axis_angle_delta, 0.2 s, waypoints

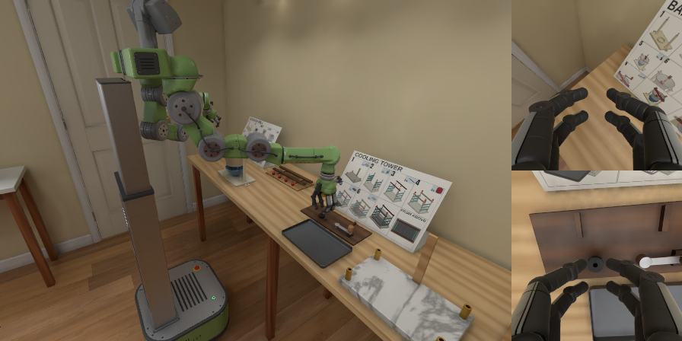R 581 -441 63, 0 -1 -100, -3 -100 1, 25, tips 18 -20 147, 18 21 147, -18 21 147, -18 -21 147. L 508 533 264, 47 45 -76, 69 -72 0, 24, tips 18 20 147, 18 -20 146, -18 -20 146, -18 20 147. Base. Camera -195 -1057 668, 51 76 -41, 83 -55 1

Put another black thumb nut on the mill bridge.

right position: 0.0 0.2 -1.6; rotation: 0.81 -0.58 0.01 0.5; gripper: 2.5; thumb: 0.0 0.0 0.0; index: 0.0 0.0 0.0; middle: 0.0 0.0 0.0; ring: 0.0 0.0 0.0
left position: 0.0 0.0 0.0; rotation: -0.99 0.11 0.04 0.1; gripper: 2.5; thumb: 0.0 0.0 0.0; index: 0.0 0.0 0.0; middle: 0.0 0.0 0.0; ring: 0.0 0.0 0.0
base: 0.0 0.0 0.0
